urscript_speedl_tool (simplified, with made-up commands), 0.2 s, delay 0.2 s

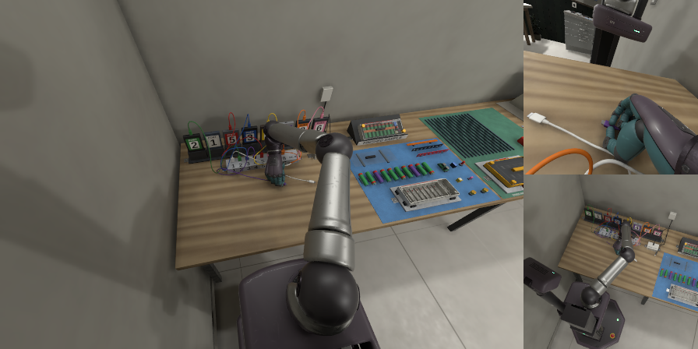R 94 758 536, 31 94 -17, -25 -9 -96, 0, tips 18 38 106, 19 55 107, 6 43 75, -10 40 66, -22 39 60. Base. Camera 759, 0 79 61, 100 0 0

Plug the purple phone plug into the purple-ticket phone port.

speedl(in_tool([0.002, -0.003, -0.003, 0.33, 0.00, 0.12]), a=5)
rq_move(255)
set_thumb([0.000, 0.000, 0.000])
set_index([0.000, 0.000, 0.000])
set_middle([0.000, 0.000, 0.000])
set_ring([0.000, 0.000, 0.000])
set_little([0.000, 0.000, 0.000])
set_base([0.000, 0.000, 0.00])
